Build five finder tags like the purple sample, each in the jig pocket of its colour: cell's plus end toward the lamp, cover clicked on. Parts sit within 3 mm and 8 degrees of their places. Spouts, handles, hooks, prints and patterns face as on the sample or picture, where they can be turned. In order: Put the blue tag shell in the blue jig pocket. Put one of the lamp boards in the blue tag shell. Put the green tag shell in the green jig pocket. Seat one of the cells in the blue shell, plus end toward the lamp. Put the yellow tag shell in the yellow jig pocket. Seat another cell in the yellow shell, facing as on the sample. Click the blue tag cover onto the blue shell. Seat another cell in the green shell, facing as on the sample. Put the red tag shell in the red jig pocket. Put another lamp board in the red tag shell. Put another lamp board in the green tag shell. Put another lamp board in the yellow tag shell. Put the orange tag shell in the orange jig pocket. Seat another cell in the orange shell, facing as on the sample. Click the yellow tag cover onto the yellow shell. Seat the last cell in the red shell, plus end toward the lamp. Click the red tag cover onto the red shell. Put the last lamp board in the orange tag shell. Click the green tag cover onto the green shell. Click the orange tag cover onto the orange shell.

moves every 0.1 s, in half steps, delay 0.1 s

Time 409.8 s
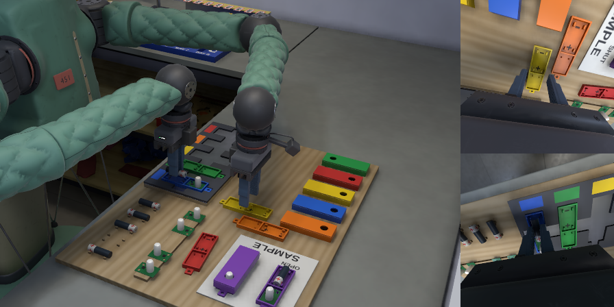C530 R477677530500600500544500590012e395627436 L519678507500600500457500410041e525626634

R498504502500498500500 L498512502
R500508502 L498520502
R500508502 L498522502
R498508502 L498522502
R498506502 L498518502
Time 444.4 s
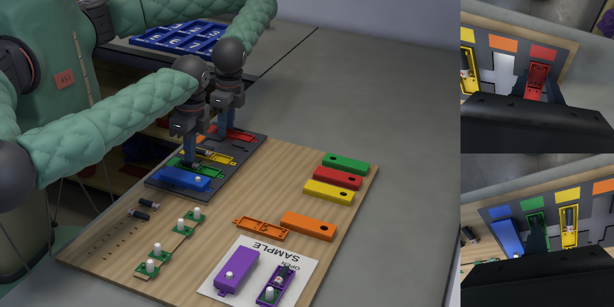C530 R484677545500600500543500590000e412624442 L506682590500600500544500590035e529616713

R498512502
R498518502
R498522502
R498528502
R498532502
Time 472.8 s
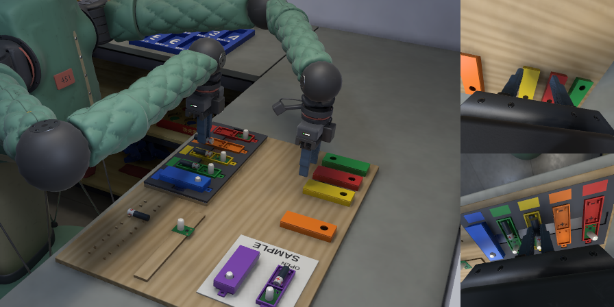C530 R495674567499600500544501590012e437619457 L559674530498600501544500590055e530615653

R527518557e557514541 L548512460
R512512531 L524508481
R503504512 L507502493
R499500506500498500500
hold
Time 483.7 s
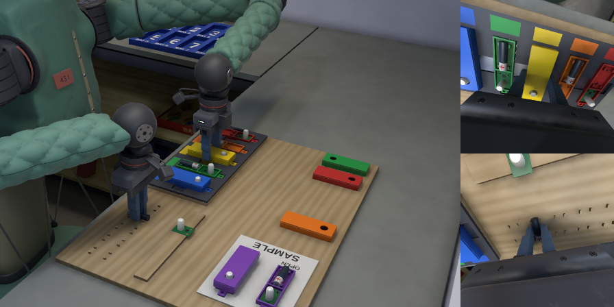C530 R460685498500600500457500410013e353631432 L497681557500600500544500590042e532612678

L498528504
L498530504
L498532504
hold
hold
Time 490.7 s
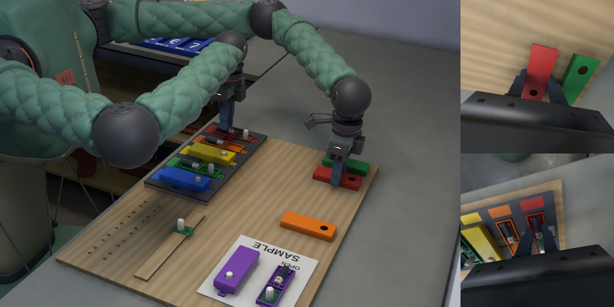C530 R506677589500600500543500590020e458620474 L574685540500600500544500590042e532622660

R498496502500500498479
hold
hold
hold
hold
hold
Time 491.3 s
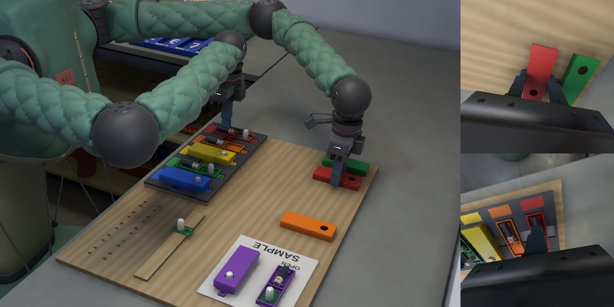C530 R506677589500600500543500590000e457620474 L574685540500600500544500590042e532622660

R498502502
R498510502
R498516502
R498520502
R498524502 L498498502
R498530502
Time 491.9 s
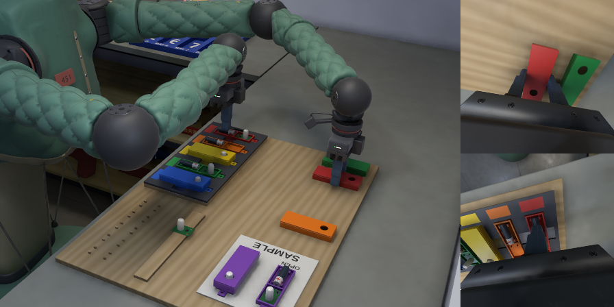C530 R506679589501600500543499590000e458622474 L574684540500600500544500590042e532622660

R498532502
hold
hold
hold
hold
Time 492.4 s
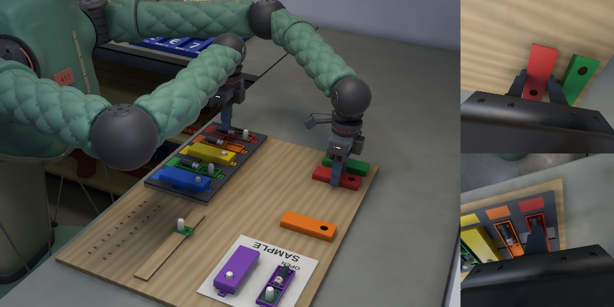C530 R506679589501600500543499590000e458622474 L574685540500600500544500590042e532623660

R498528502 L500492502
R498518502e502510500 L498482504
R498500500 L497464504
R498478496500504502500 L493446507e496478497
R494460481500518500500 L482442514e497476508
R487452459500536500528 L467444524e499474522
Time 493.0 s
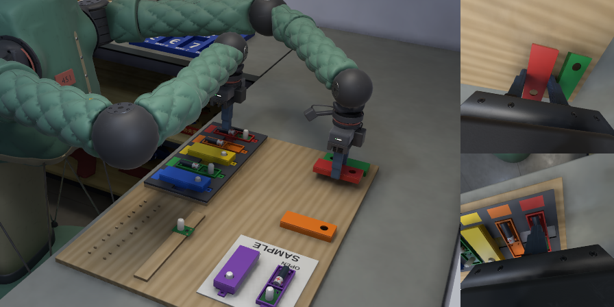C530 R506676588500600500548500588000e456619473 L573677541500600500544500590042e532617662

R479468424498564500500 L448464538
R473486396498588500500 L435482548
R471496375500606500500e395498418 L426496557
R470498365500612500500 L421498562
R467498363500616500500 L417498564e502500566
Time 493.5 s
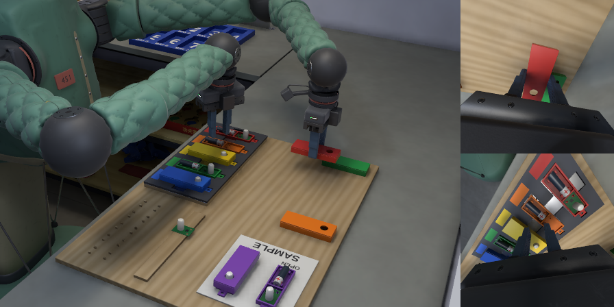C530 R500672561500600500595500530028e433616455 L557672553501600500544500590042e532613678

R467498361498618500500 L413498567e500500566
R468496365498616500500 L415498565e499502559
R469496363498616502500 L415500565e499508557
R469498361500618500500 L415500565e497504557
R468498365500616500500 L417500564e494500553
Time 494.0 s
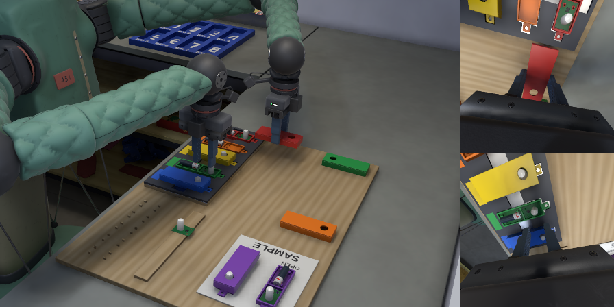C530 R492672525500600500574500433028e400618439 L535672569501600500544500590042e531611696

R467498363498616500500 L417500564
R470496365498614500500 L417498564
R473498374498606500500e411518482 L425498559
R475498390500594500500e428510490 L434500552
R483500424498568500500e457508495 L450502538
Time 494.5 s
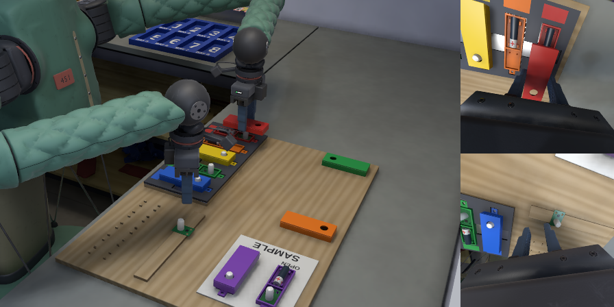C530 R484672492500600501489501401028e373623433 L516672584500600500544500590042e529610709

R489502457498540500500 L467504526
R496502482498518500500 L484504514
R500500496 L493502507
hold
L498498502
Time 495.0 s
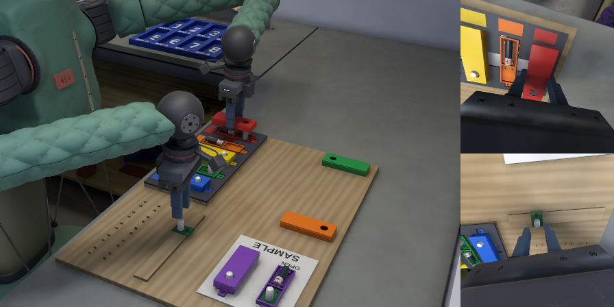C530 R483673486500600500470500405028e369624432 L511673587500600500544500590042e529611712

hold
R498496502
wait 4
R498506502 L500504502
R498516502 L502510502
R498526502 L500516502
R498530502 L500518502
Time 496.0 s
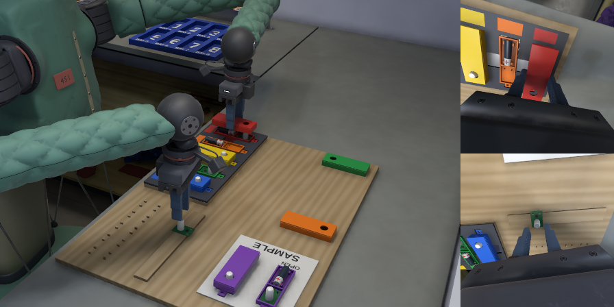C530 R483675486500600500470500404028e369625432 L512675587500600500544500590042e529612712

R498528502 L498516502
R498522502 L498514502
R498512504 L498510502
R498506504 L498510502
L498506502e503506492
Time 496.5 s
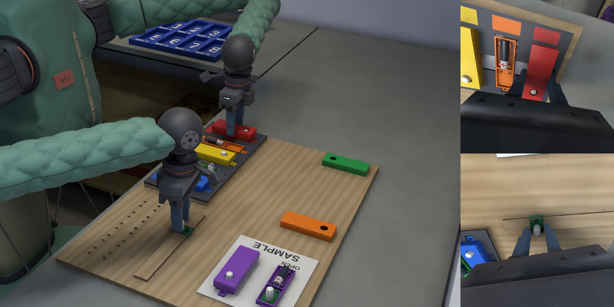C530 R483682486500600500470500404028e369627432 L512679587500600500544500590042e529614711

L498506502e503506492
Le502500496
hold
hold
hold
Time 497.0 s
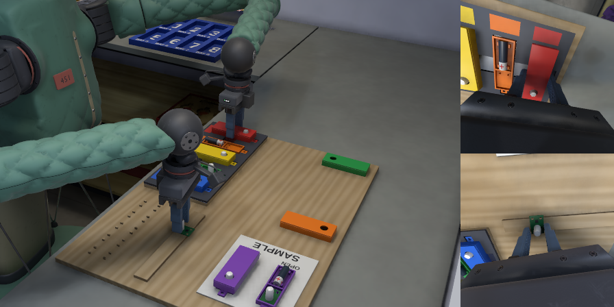C530 R483682486500600500470500404028e369627432 L512680587500600500544500590042e529614711

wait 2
R498496502500500500479 L500504502
L500512502
L500518502
L498526502
L498530502
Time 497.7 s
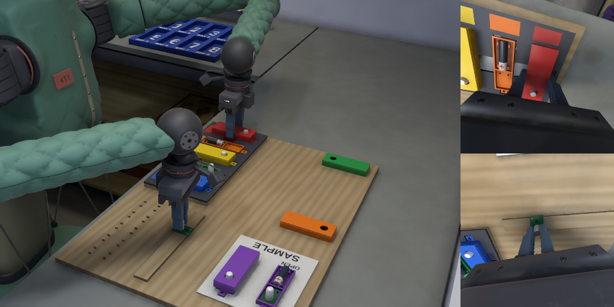C530 R483681486500600500470500404012e369627432 L512681587500600500544500590042e529614711

L498530502
L498532502
hold
hold
hold
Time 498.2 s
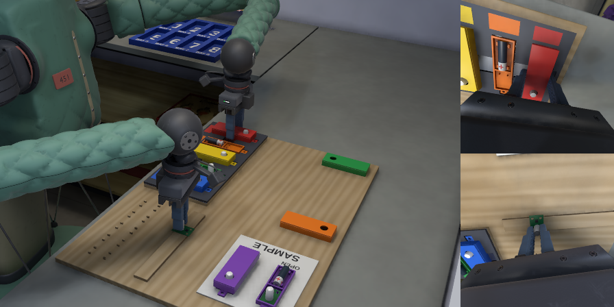C530 R483682486500600500470500404012e369627432 L512681587500600500544500590042e529615711

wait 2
L498516502
L498506502
L498500502
L498498502500500500510
L498498502500500500509
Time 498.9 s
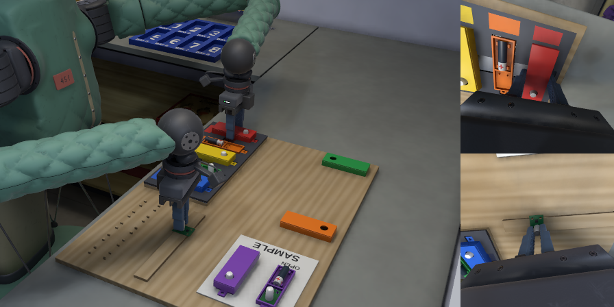C530 R483682486500600500470500404012e369627432 L512681587500600500544500590042e529615711

hold
hold
R498496502 L498496502
R498492502 L498492502
R500484502500498500500 L498486502
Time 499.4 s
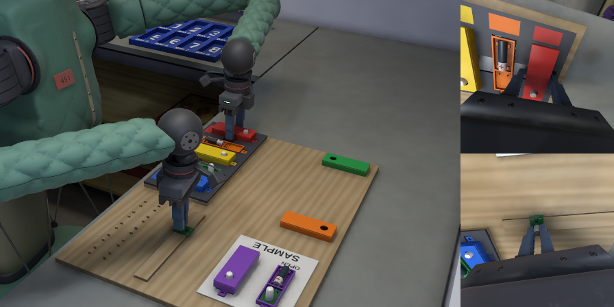C530 R483681486500600500470500404012e369627432 L512681587500600500544500590051e529614711

R501468508500494500500 L500472502
R504452516500486500500 L502462502500504500500
R510450537500464500500e539478505 L512464499500518500500
R519458558500438500500e555474507 L525472491500534500505
R528474583500412500500e576476511 L548484480498562500500
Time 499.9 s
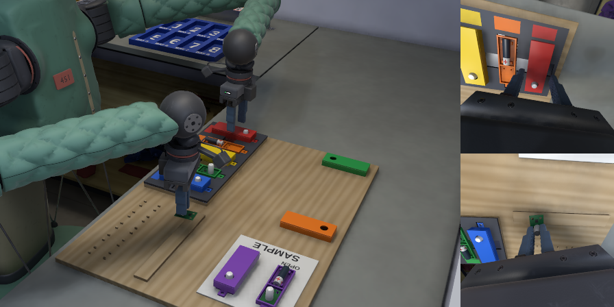C530 R485672492500600500495500400012e374623433 L514674586500600500554500584051e529612711

R534490595500398500500 L565496472498586500500
R534496599500396500500 L575500469500596500500e512526464
R532498597500396500500 L577498469500600500500e511524460
R529498593500400500500 L575496469500600500500e510520463
R527496591500402500500 L571498469500600498500e511526458
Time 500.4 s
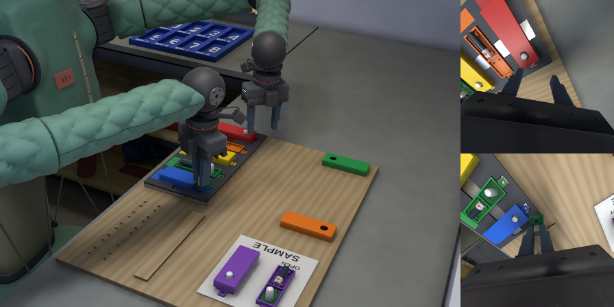C530 R494671516500600500575500434012e396619438 L533673578499600500598501518056e531616704

R529496591502400500500 L573496469498600498500e511526454
R529496593502400500500 L575496469498600498500e509522457
R531500593500402500500 L575498469498600498500e508522453
R531496593500402500500 L575498469500600498500e508522449
R531496593502400500500 L575498469500600498500e507520445
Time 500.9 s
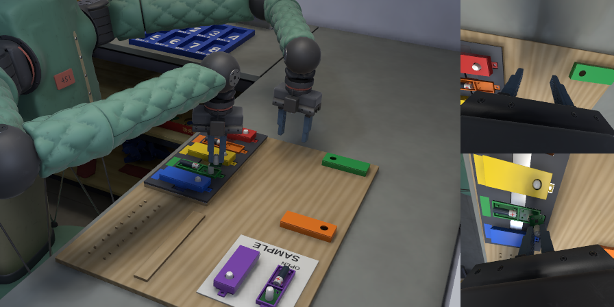C530 R502671539499600500599501516012e418617446 L553673569499600500576500435056e533621694

R529498591502400500500 L575498469500600500500e505520445
R529496591502400500500 L575496469498600500500e505520443
R527500587500406500500 L573498469498598498500e505522439
R526504583500412500500 L575500469498602498500e503522437
R522510570500426498500 L569506472500594498500e501520437
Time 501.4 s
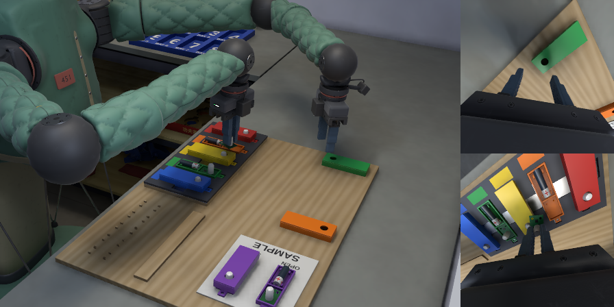C530 R510672561499600500553501584012e439618458 L572674561499600500499500400056e534624682

R516514548502448498500 L558512477500578498500e501522441
R507516527502470500500 L540512481500556498500e499522456
R501514512500486500500 L521508491500532498500e499518472
R499508506 L508504497500514498500
hold
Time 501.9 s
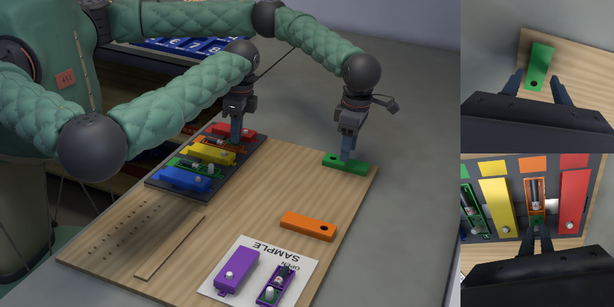C530 R512676568499600500529500596012e445621463 L582677557500600500456500410056e534626674

hold
hold
R500504502 L498506502
R500510502 L498514502
R498512502 L498522502
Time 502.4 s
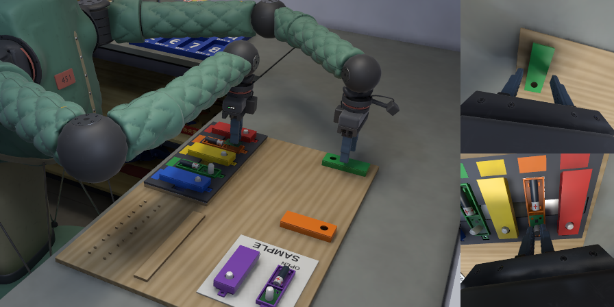C530 R512677568499600500529500596012e445622463 L582679557500600500456500410056e534627674

R498508502 L498524500
R498508502 L498524502
R498508502 L498518502
R498508502 L498512502
R498504500
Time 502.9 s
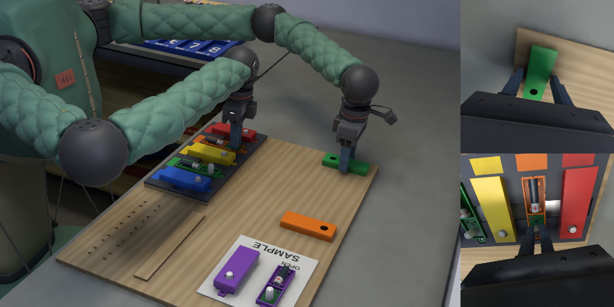C530 R512680568499600500529500596012e445623462 L582684557500600500457500410056e534630675

L498500502
R498500502
hold
hold
R500500502500500500510 L498496502498500500475
hold
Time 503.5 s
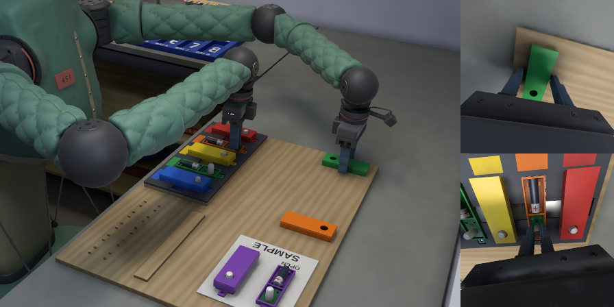C530 R512680568499600500529500596012e445623462 L582685557500600500457500410056e534631675

hold
L498498500
hold
hold
R498494502
R498490502
